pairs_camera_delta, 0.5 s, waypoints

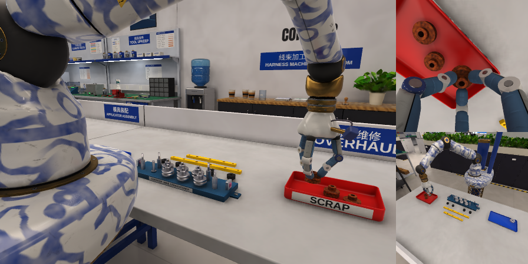R 284 96 579, 0 97 22, -96 -7 28, 20, tips 0 -17 146, 17 9 146, -16 9 146. Base. Camera 1111, 0 -98 -22

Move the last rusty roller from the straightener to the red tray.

position x=+0 y=+31 z=+7 grip=-14 thumb thumb_x=+0 thumb_y=+14 thumb_z=-7 index index_x=-18 index_y=-10 index_z=-11 middle middle_x=+18 middle_y=-10 middle_z=-11 | base forward=+0 left=+0 turn_left=+0.0
